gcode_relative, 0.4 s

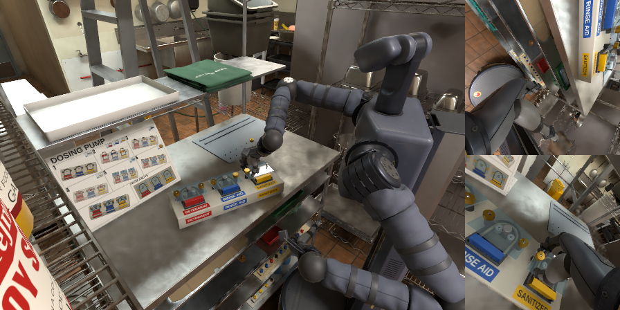R 468 4 101, 1 0 -100, 83 -56 1, 34, tips 15 25 125, 26 74 126, 7 73 126, -10 41 65, -21 39 59. L 195 178 50, -13 -99 -5, -51 3 86, 96, tips 15 12 123, 21 -106 124, 4 -106 125, -13 -107 122, -28 -104 102. Base. Camera 169 838 771, 34 -76 -56, -92 -40 -1

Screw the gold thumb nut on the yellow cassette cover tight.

T1 G91 G1 X44.3 Y13.8 Z0.6 A0.0 B0.0 C0.0 S27.9
T1 M100 (middle) 0.0 0.0 0.1
T1 M100 (ring) 0.0 -1.0 0.0
